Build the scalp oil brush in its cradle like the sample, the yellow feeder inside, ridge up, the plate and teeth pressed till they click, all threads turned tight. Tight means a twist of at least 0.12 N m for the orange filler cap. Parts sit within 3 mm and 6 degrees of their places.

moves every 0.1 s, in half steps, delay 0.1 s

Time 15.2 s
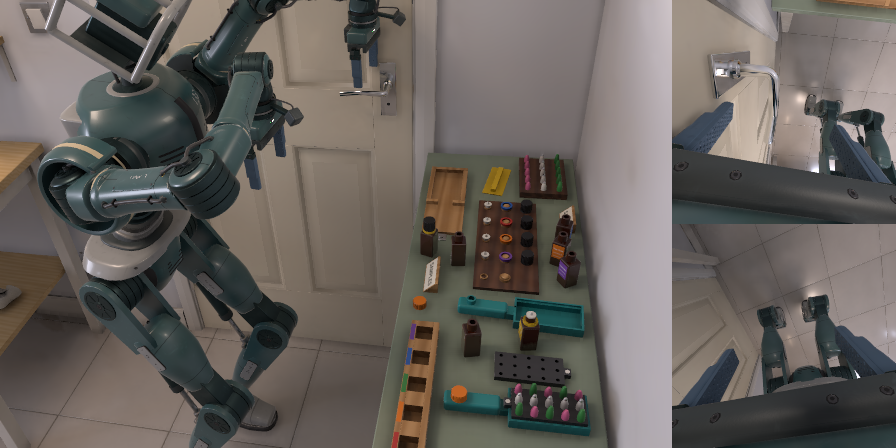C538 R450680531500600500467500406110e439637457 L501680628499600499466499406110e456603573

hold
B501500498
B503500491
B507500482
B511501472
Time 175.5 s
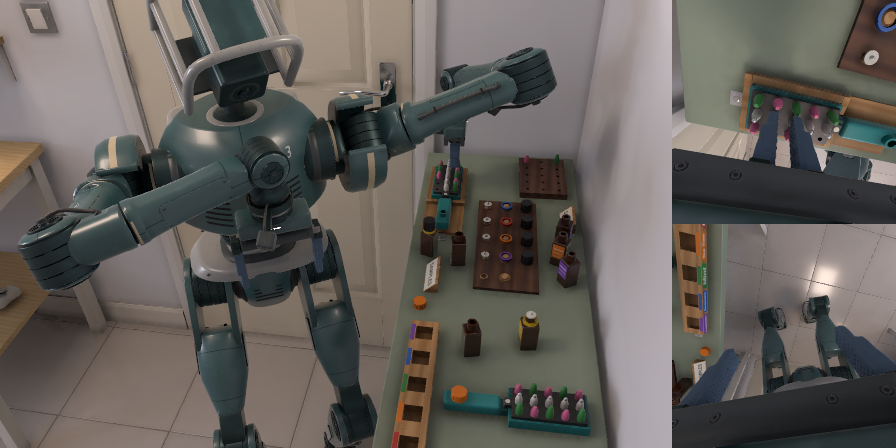C538 R463680452500600500403500475110e395637421 L554721588500600500480500402014e572634523

L596502522
L598502523498498499500
L597502521
L597500521
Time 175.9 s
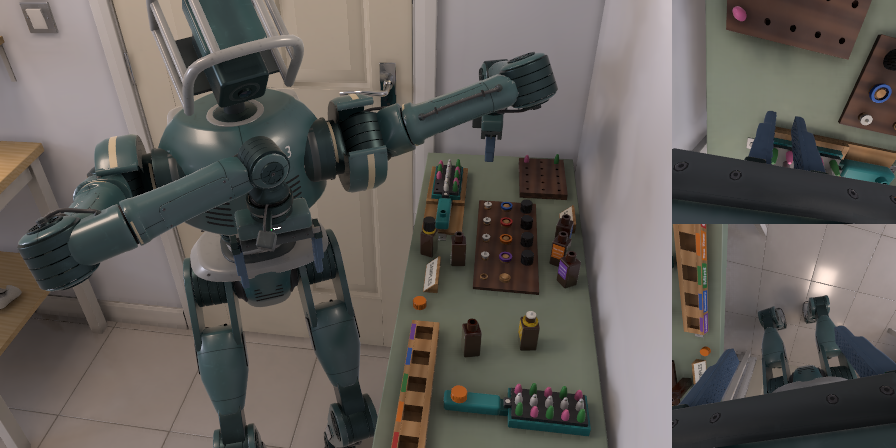C538 R463680452500600500403500475110e395637421 L576722593499600500481500402019e574637524

L596502522
L596502522
L598502523
L596500522
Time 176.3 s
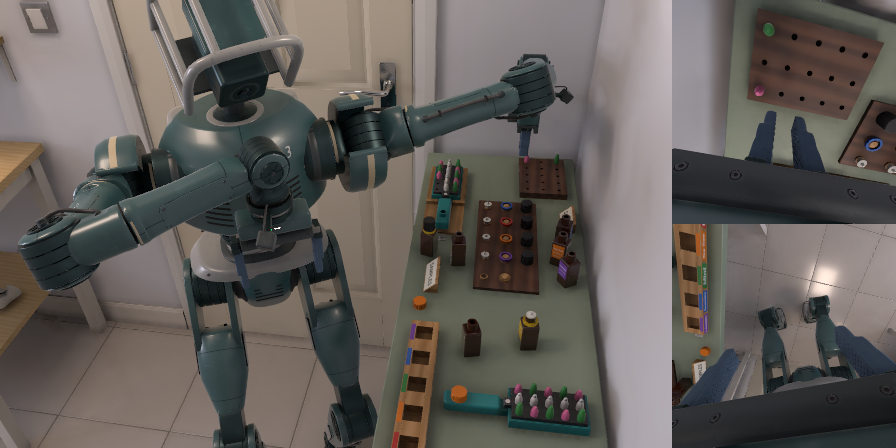C538 R463680452500600500403500475110e395637421 L597722598499600499481499402019e575645530

L590504521
L565518513
L535528507
L516518505
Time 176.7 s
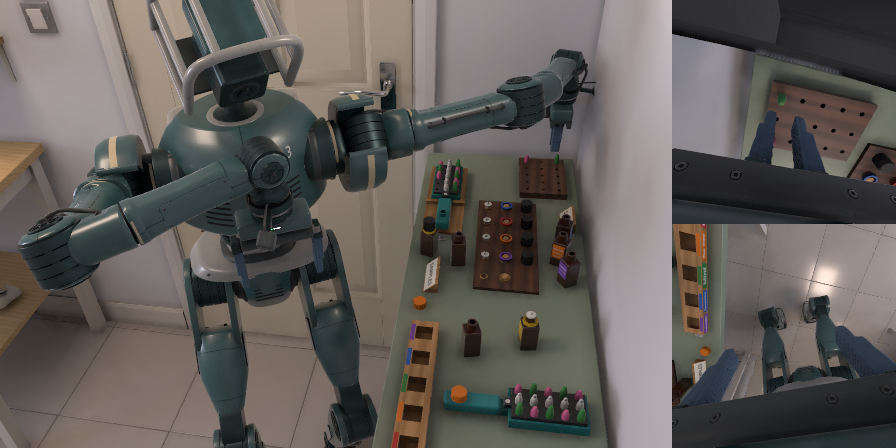C538 R463680452500600500403500475110e395637421 L615724602499600500481500402019e575656540

hold
hold
hold
L502510501
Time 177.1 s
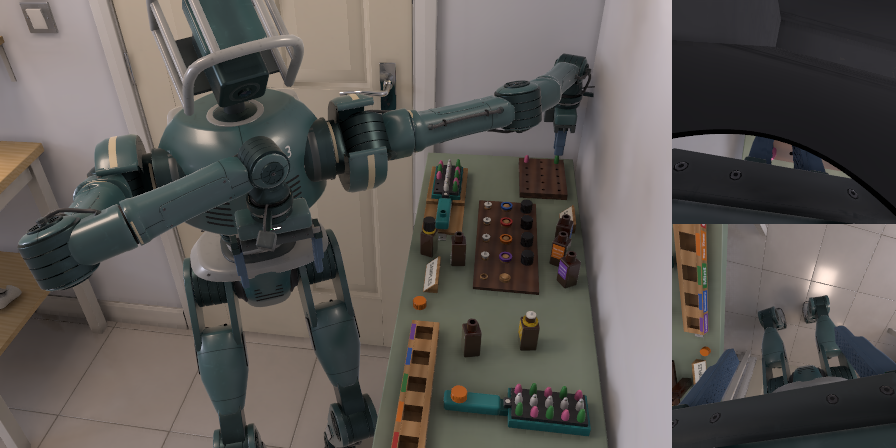C538 R463680452500600500403500475110e395637421 L617726603500600500481500402019e575659542

L503520502
L501526503
L499528502
L500526500
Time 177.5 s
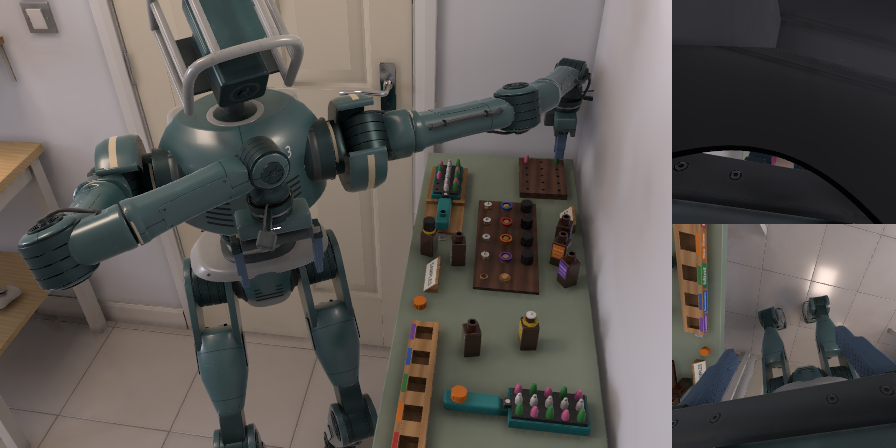C538 R463680452500600500403500475110e395637421 L617730603500600500481500402019e574661543

L501520498
L500512500
hold
L500500500
